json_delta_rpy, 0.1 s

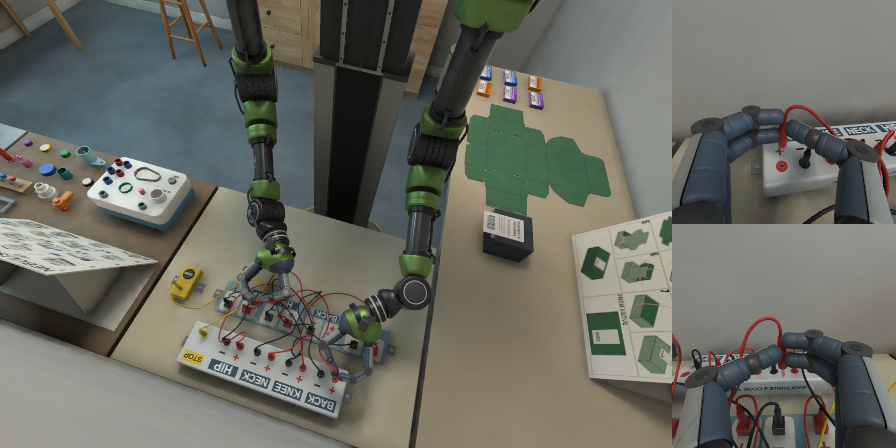R 518 -62 145, 100 -1 3, -1 -100 5, 0, tips 0 -10 127, 12 6 131, -12 7 131. L 603 148 121, 97 -17 -19, -18 -98 -4, 1, tips 0 9 129, 12 -8 130, -12 -10 131. Base. Camera 671 124 810, -52 -10 -85, -28 96 6

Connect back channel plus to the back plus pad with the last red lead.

{"left": {"position": {"x": 0.1, "y": 0.2, "z": -5.3}, "grip": 0.00}}
